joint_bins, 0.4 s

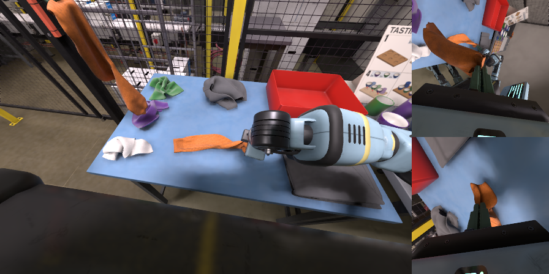R joints 103 32 -87 124 -129 98 10, 470 -112 94, 46 -9 -89, -87 17 -46, 2. L joints 120 52 -44 57 126 -114 33, 527 374 439, 0 -83 -56, 0 -56 83, 3. Torso joints 405. Base. Head 8 54. Camera 186 11 500, 57 9 -81, 15 -99 0

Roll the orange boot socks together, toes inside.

130 127 106 138 69 133 139 0 128 128 128 128 128 128 128 0 128 128 128 128 128 128
